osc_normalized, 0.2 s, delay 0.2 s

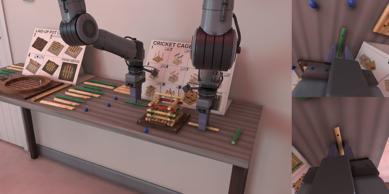R 297 -183 14, 0 0 -100, -100 2 0, 28. L 369 159 32, 0 0 -100, 100 -2 0, 28. Base. Camera -629 -400 501, 83 42 -38, 46 -89 1

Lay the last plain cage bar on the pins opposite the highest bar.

[0.004, 0.001, 0.001, 0.000, 0.000, 0.000, 0.94, 0.000, 0.000, 0.000, 0.000, 0.000, 0.000, 0.41, 0.000, 0.000, 0.000]
